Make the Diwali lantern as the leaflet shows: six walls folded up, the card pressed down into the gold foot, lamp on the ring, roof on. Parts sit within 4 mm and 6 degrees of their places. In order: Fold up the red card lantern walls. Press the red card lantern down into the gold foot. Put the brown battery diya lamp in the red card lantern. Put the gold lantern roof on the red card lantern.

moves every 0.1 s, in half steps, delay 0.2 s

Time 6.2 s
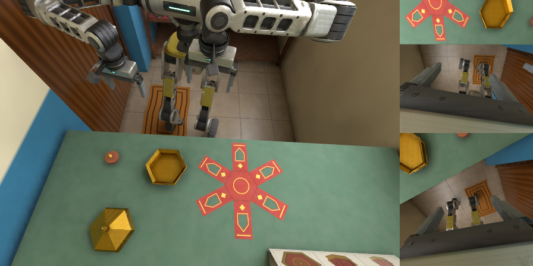C563 R442636362500600500404500527110e382582403 L511611348500600500404500527110e581568363

hold
B500500502
B500500509
B501500518
B502500528
B502500537
R501500498 B502500545
L502500501 B503500552
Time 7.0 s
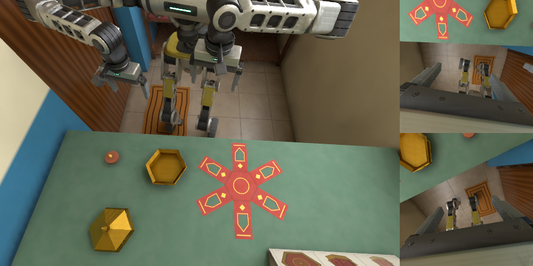C563 R446636359500600500403500523110e385582397 L516610349500600500403500522110e585568366

B504500559
L503500499 B504500565
R502500501 B504500571
B504501575
B504501579
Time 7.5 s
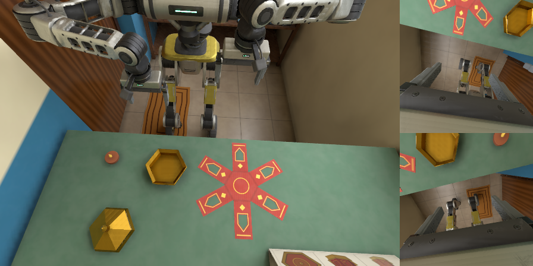C563 R464636349500600500400500503110e397582374 L535611354500600500400500502110e599568385

R501500498 B504500581
B504500583
R500500500 B505500583
B505501583
B504501581
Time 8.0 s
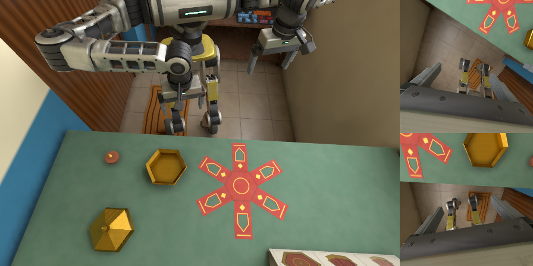C563 R494636343500600500404500473110e422582347 L561610368500600500404500473110e613568416

B504500578
B504500574
B504500570
B504500564
B503500557
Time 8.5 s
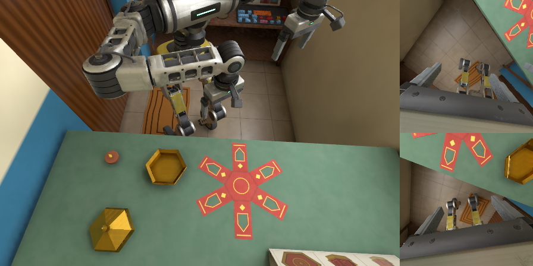C563 R525636345500600500416500446110e455582328 L581610388500600500416500446110e617568450

R498500499 L498500499 B503500550
B502500543
B502500535
B501500525
R498500499 L498500499 B501500516
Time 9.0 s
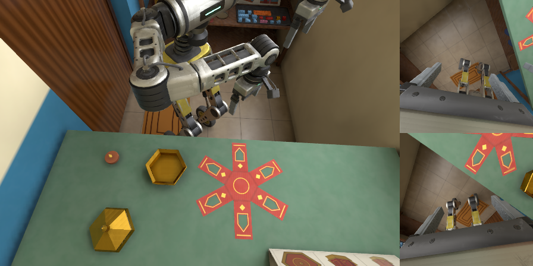C563 R545636352500600500428500430110e480582321 L591611405500600500428500430110e614568473

hold
R498500499 L499500497
hold
hold
hold
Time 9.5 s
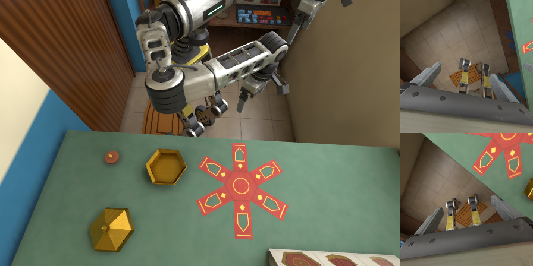C563 R550636354500600500432500427110e486582319 L593611410500600500432500426110e612568479

R499508490500506500500
R498518477500514500494
R498528463500524500500
R498536453500530500496
R498540446500532500500
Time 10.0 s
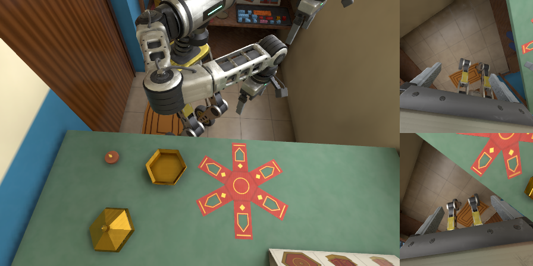C563 R549638352500600500429500430104e485583319 L593611410500600500432500427110e612568479

R498542446500534500496
R498542446500534500500
R498540446500534500496
R498540446500534500500
R498542446498534499496
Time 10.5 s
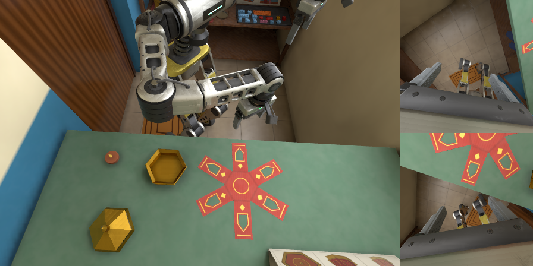C563 R549648338500600500411500454096e480589317 L593611410500600500432500427110e612568479

R498542446498534499500
R498540446500534500496
R497540447500534500500
R497538450500532500500
R499530458498524499500
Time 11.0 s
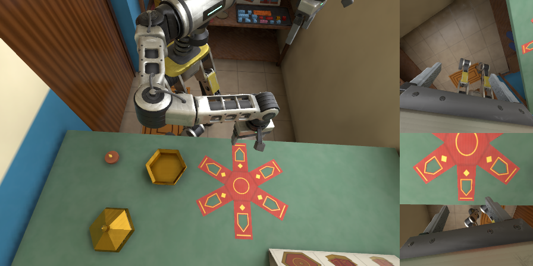C563 R548659323500600500401500484084e477594316 L593611410500600500432500427110e612568479

R500522471498518499500
R500512486
R501504496500502500497
R500500500500500500497
hold
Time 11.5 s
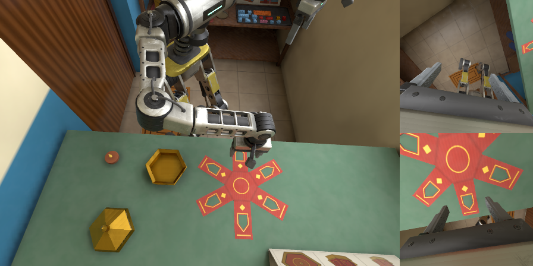C563 R548667314500600500400500504084e477598316 L593611410500600500432500427110e612568479

hold
hold
R500516500
R501534498
R501554498e511516502
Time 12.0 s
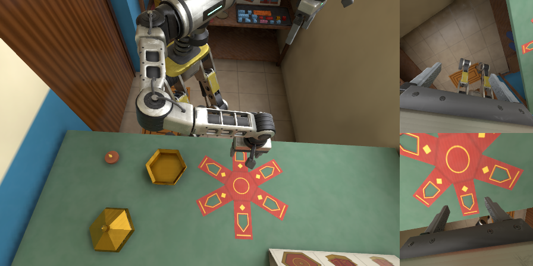C563 R548667314500600500400500505081e477598316 L593611410500600500432500427110e612568479

R499564497
R499558497
R500544500
R501530498
R501522498
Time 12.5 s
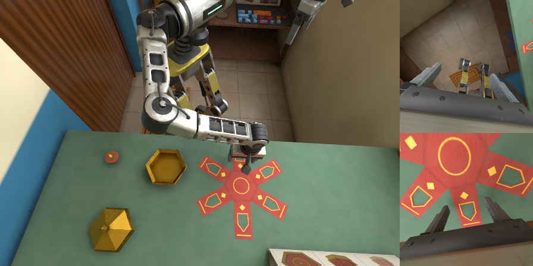C563 R548681313500600500400500505081e479603317 L593611410500600500432500427110e612568479

R500514500
hold
hold
R500504500500500500476
hold
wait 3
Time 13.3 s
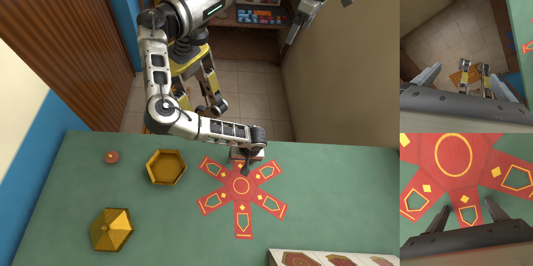C563 R548684313500600500400500504081e480605317 L593611410500600500432500427110e612568479

hold
R502500501
R499482502500500500495
R493458503
R483430503
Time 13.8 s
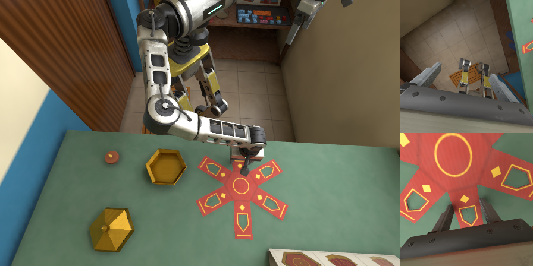C563 R547684313500600500400500504060e480605317 L593611410500600500432500427110e612568479

R470416506
R445428511
R420454516
R403480520
R399496522
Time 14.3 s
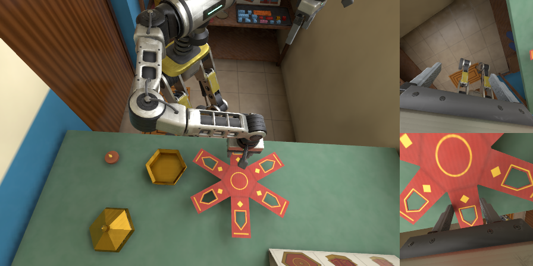C563 R541668315500600500400500504060e470598316 L593611410500600500432500427110e612568479

R396504522
R396506522
R395504521
R395504524
R396504522
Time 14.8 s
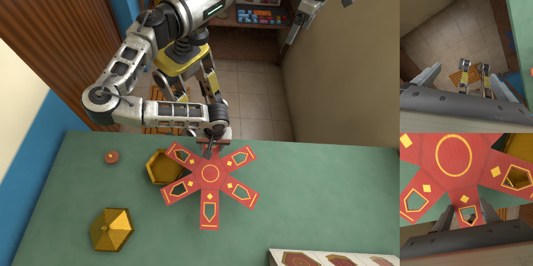C563 R514666321500600500400500504060e443597320 L593611410500600500432500427110e612568479

R396504522
R399508522e407506578
R407512520e419510583
R431520514
R458526508
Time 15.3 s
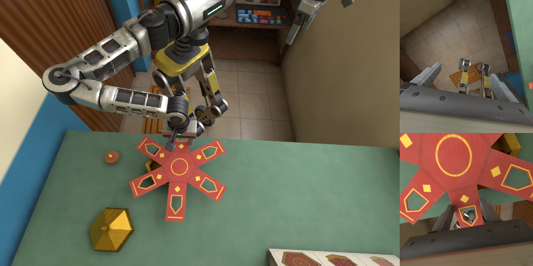C563 R486667327500600500400500504060e416598337 L593611410500600500432500427110e612568479

R481532504
R494526501
R500516500
hold
hold
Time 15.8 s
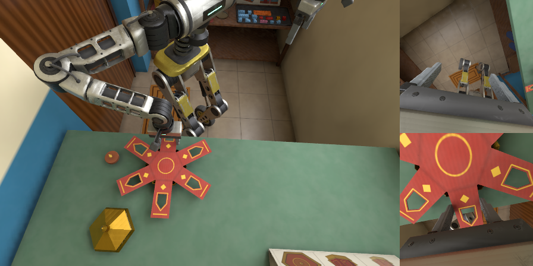C563 R476674329500600500400500504060e409598345 L593611410500600500432500427110e612568479

R500500500500500500514
hold
hold
hold
R500496500
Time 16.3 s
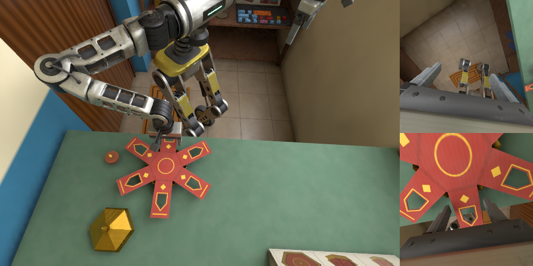C563 R476674329500600500400500504074e409598345 L593611410500600500432500427110e612568479

R499482497
R500468493500502500497
R499470480500512500500
R499482466501524503495
R499494454502532504500
R500500450501532506497
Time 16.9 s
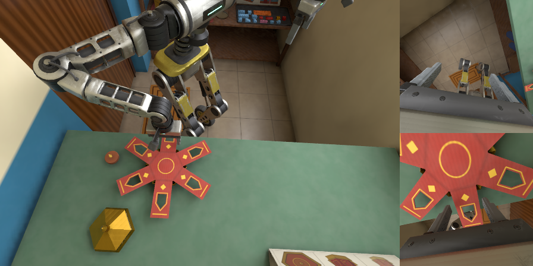C563 R476669327500600500400500508071e408598346 L593611410500600500432500427110e612568479

R498500448501532506500
R498500448502532504497
R497502450502532504500
R498502453501530506500
R498500463499524504500
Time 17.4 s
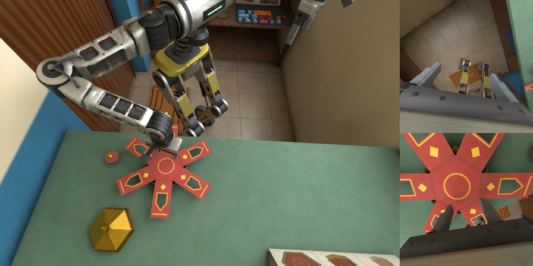C563 R475668314496600502407495536062e413598340 L593611410500600500432500427110e612568479

R501500474499518502500
R500500486
R499500494500502500497
R498500499500500500497
R500500500
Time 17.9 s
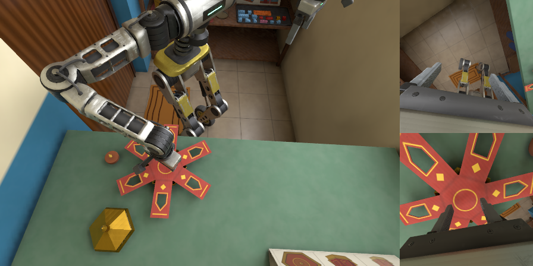C563 R475669306494600504416493554062e416598337 L593611410500600500432500427110e612568479

hold
hold
R500514500
R498528499
R498532499
R500530500
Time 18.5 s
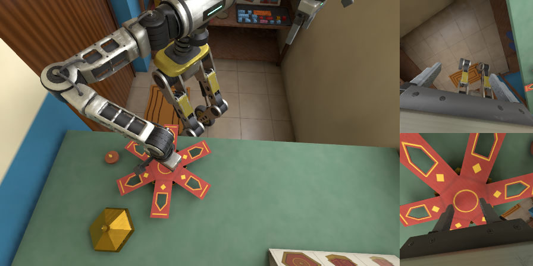C563 R475671305494600504416493554059e417598336 L593611410500600500432500427110e612568479

R500528500
R499530502
R499534502
R499534502502500501503
R499538502500500500503
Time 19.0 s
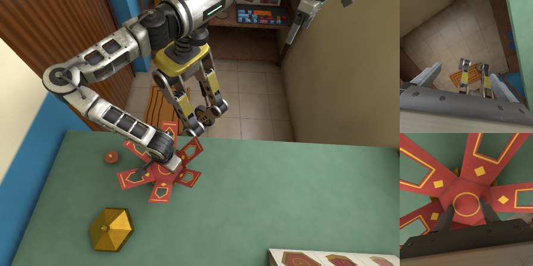C563 R475676305495600503416494554058e418598335 L593610410500600500432500427110e612568479

R499544502499500497500
R500548500501500496500
R500542500499500497500
R500514500497500498500
R499508502
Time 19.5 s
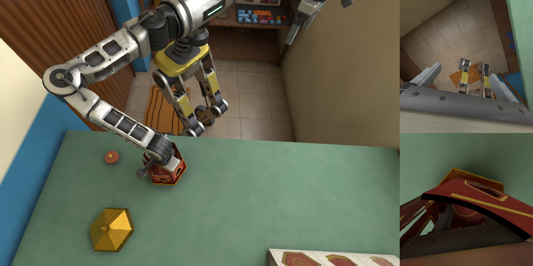C563 R475683305499600501416499554060e417598336 L593611410500600500432500426110e612568479

R499510502
hold
hold
R499490502
R499470502
R500448500
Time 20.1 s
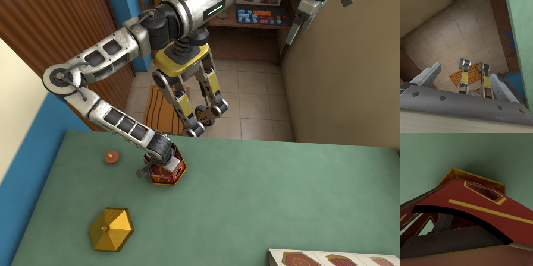C563 R475683305500600500416500554061e417598336 L593611410500600500432500427110e612568479

R499432502
R500418500e484502521
R500404500e486506517
R497396501e488506514
R489398502500498500504
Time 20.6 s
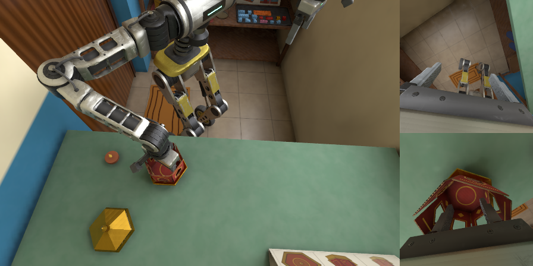C563 R475666305500600500416500554061e413598340 L593611410500600500432500427110e612568479

R461418508
R432442512502500501505
R411472515
R402498517500500500505e454520577
R399514519e456522584
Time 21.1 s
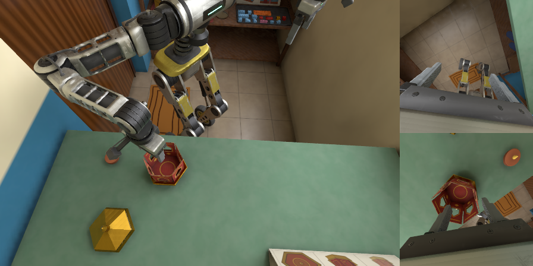C563 R465645307500600500416500554069e408600347 L593611410500600500432500427110e612568478

R399522519502500501500e466520580
R401530518
R405540516
R411548515
R418552515e488512562
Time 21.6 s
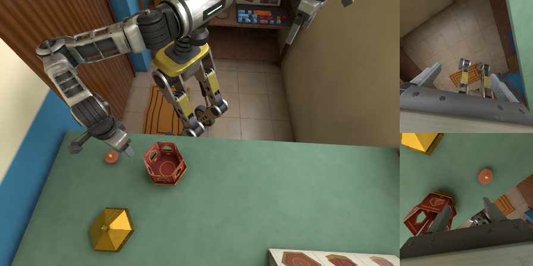C563 R438650312500600500416500554074e397604368 L593610410500600500432500427110e612568479

R433544511
R452530507
R475516505
hold
hold
